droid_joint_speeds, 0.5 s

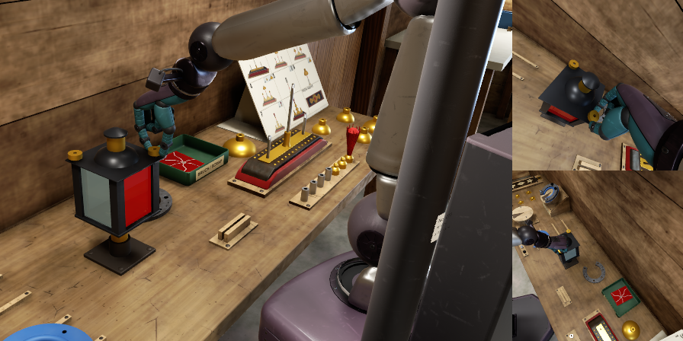R joints -16 2 1 113 -1 28 2, 485 139 234, 0 0 -100, 96 27 0, 11, tips 13 27 124, 15 62 125, 7 45 70, -10 42 61, -21 40 56. Torso joints 646. Camera -295 596 665, 65 -60 -46, -64 -76 8

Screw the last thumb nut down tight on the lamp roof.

[0.00, 0.00, 0.00, 0.00, 0.00, 0.00, 0.00, 0.89, -0.030, -0.008, 0.003, 0.024, 0.008, 0.003, 0.000, 0.000, 0.000, 0.000, 0.000, 0.000, 0.000, 0.000, 0.000, 0.000]
